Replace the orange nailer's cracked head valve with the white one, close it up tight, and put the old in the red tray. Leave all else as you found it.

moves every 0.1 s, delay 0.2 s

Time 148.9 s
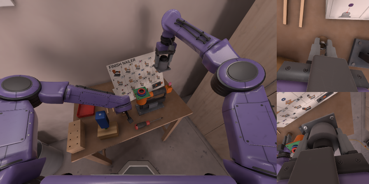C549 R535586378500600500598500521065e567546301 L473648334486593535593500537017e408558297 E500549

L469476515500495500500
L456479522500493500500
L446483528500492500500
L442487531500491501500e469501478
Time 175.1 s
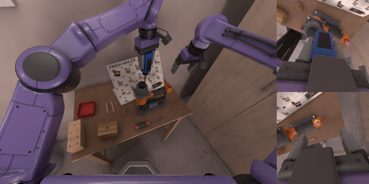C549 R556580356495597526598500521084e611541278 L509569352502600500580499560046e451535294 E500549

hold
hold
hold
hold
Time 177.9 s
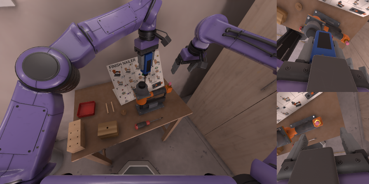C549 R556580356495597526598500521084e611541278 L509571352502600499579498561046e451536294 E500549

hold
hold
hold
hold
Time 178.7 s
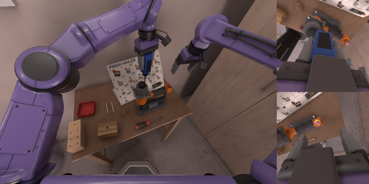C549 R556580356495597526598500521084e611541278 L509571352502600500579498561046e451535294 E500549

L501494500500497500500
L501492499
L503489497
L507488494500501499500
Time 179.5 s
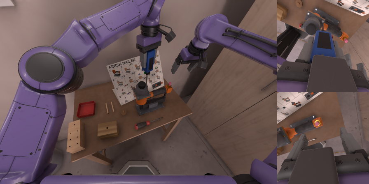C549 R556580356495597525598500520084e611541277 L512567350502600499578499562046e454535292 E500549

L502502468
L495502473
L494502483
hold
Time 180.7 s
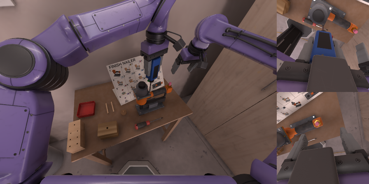C549 R556580356495597525598500520084e611541278 L515568337502600499580499560046e446531291 E500549

L500505500
L500504500
L500505499
L500507499
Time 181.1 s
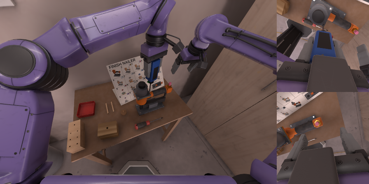C549 R556580356495597525598500521084e611541278 L515570337502600499580499560046e445531291 E500549

L500507500499500500500
L500508500
hold
hold
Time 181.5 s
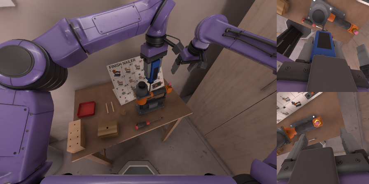C549 R556580356495597526598500521084e611541278 L515570337502600500580498560046e445531292 E500549

hold
hold
L501508501
L501509501
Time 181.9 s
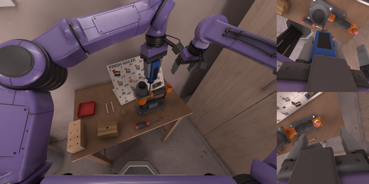C549 R556580356495597525598500520084e611541278 L515570337502600500580498560046e445531292 E500549

hold
hold
hold
hold
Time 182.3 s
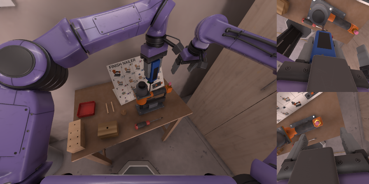C549 R556580356495597526598500520084e611541278 L515570337502600500580499560046e445532292 E500549

L500509500
hold
hold
hold
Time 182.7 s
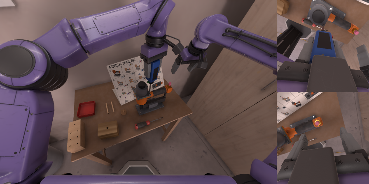C549 R556580356495597526598500520084e611541278 L515570337502600500580499560046e445532292 E500549

hold
L501509501
hold
hold
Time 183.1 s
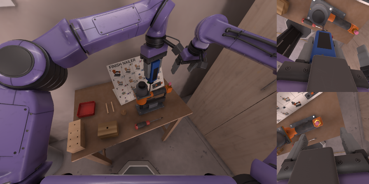C549 R556580356495597525598500520084e611541278 L515570337502600500580498560046e444532292 E500549

hold
L500509500
hold
L500509500
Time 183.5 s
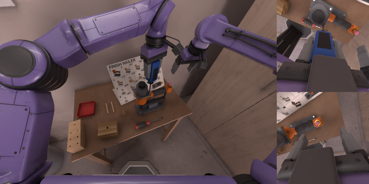C549 R556580356495597526598500520084e611541278 L515571337502600500580499560046e445532292 E500549

hold
hold
hold
L502504500499502501500
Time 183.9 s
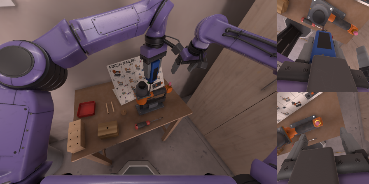C549 R556580356495597525598500521084e611541278 L515571337503600499579498562046e444532293 E500549

L501499500499500501500
L501497500499499501500
L501496500499498500500
L500495499499497500500
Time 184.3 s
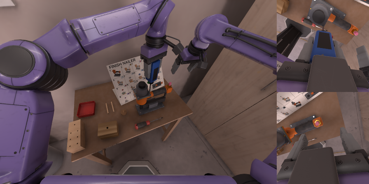C549 R556580356495597525598500520084e611541278 L515571337502600499579499562046e445532292 E500549

L499493498
L498489495
L495488491500501500500
L485489483500504500500
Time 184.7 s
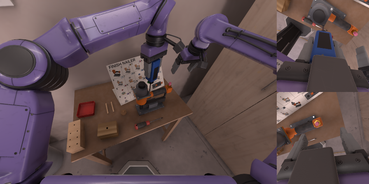C549 R556580356495597525598500520084e611541277 L515569336502600498577500564046e445531291 E500549

L474492477500505500500
L461495480
L453497490500502500500
L452499508
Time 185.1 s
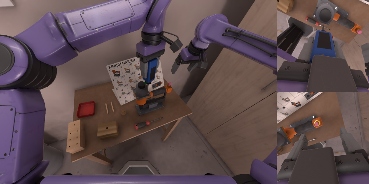C549 R556580356494597525598500521084e610541277 L510566331502600499579499561046e439529290 E500549

L457500523
L470501534
L483502538
L495502534
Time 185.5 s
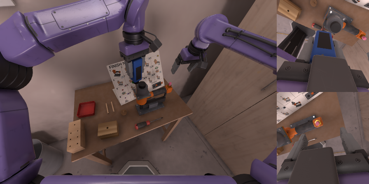C549 R556580356495597525598500521084e611541278 L495566334502600498580499560046e427529288 E500549

L502503527
L504503517
hold
L501500503
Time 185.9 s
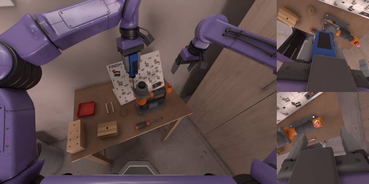C549 R556580356495597525598500520084e611541277 L493567344502600498580500560046e430530290 E500549

hold
hold
hold
L501500499
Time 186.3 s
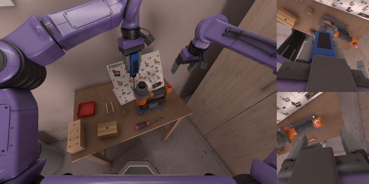C549 R556580356495597525598500521084e611541278 L493568346502600498580499560046e432531291 E500549

L501503499
L500505499
L500506499
L500505500
L500505499
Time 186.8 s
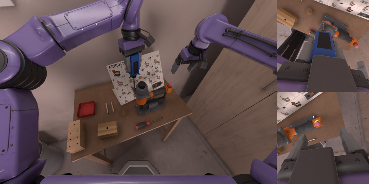C549 R556580356495597525598500521084e611541278 L493569346502600498580500560046e431531291 E500549

L500505499
L500507499
L500508500
L500509501
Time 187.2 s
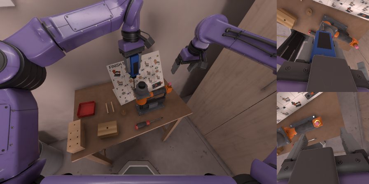C549 R556580356495597525598500521084e611541278 L493570346502600500580499560046e431532292 E500549

hold
hold
hold
hold
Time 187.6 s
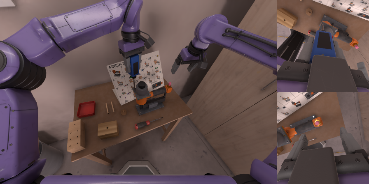C549 R556580356495597526598500521084e611541278 L493570346502600500580499560046e431532292 E500549

L500509501
hold
hold
L501509501
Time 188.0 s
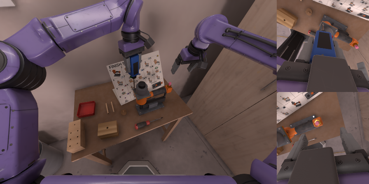C549 R556580356495597526598500520084e611541278 L493570346502600500580499560046e431532292 E500549

hold
L501509501
hold
L500509500
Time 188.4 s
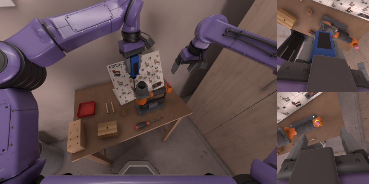C549 R556580356495597526598500520084e611541278 L493570346502600500580499560046e431532292 E500549

hold
L500509501
L500510501
hold
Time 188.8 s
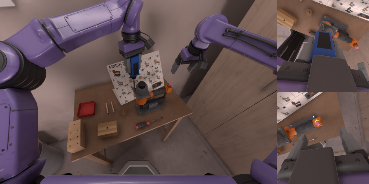C549 R556580356495597526598500521084e611541278 L493570346502600500580499560046e430532292 E500549

hold
hold
hold
hold
